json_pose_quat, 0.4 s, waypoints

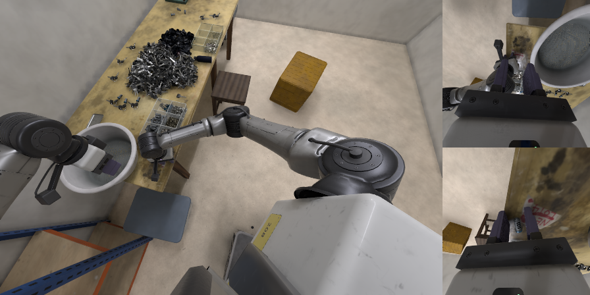R 514 -42 764, 0 -1 -100, 66 75 0, 30. L 514 77 1007, -12 2 -99, 94 31 -11, 30. Camera 195 -44 1422, 23 -28 -93, -78 -62 0
{"right": {"position": [0.514, -0.042, 0.764], "rotation": [0.002, 0.351, 0.936, -0.002], "gripper": 0.030}, "left": {"position": [0.514, 0.077, 1.007], "rotation": [0.054, -0.584, -0.809, 0.030], "gripper": 0.030}}

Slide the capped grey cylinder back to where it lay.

{"right": {"position": [0.516, -0.044, 0.764], "gripper": 0.042}}
